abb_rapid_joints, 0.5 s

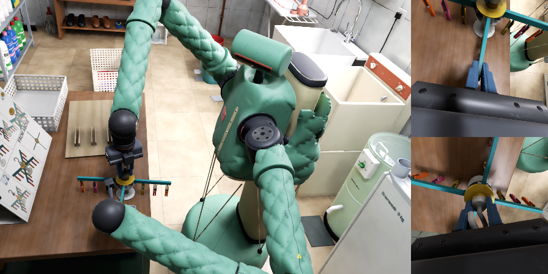R joints 137 -6 -121 101 -41 56 148, 574 268 947, 0 0 -100, -94 -34 0, 25. L joints 67 83 -61 117 -53 79 -65, 592 404 914, -8 -65 -75, -99 12 0, 7. Torso joints 487. Base. Camera 559 1081 1770, -23 -75 -62, -97 19 13
T_ROB_R: MoveAbsJ [136.6,-5.7,-121.0,101.3,-41.5,56.1,147.8], vmax, fine, tool0;
T_ROB_R: g_MoveTo 25.0;
T_ROB_L: MoveAbsJ [67.4,82.9,-60.8,117.1,-53.0,78.7,-65.1], vmax, fine, tool0;
T_ROB_L: g_MoveTo 6.7;
Set_torso [486.6];
Set_base [0.0,0.0,0.0];

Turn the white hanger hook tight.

T_ROB_R: MoveAbsJ [136.5,-5.7,-121.0,101.3,-41.5,56.2,147.8], vmax, fine, tool0;
T_ROB_R: g_MoveTo 52.5;
T_ROB_L: MoveAbsJ [67.4,82.9,-60.8,117.0,-53.0,78.9,-65.3], vmax, fine, tool0;
T_ROB_L: g_MoveTo 0.0;
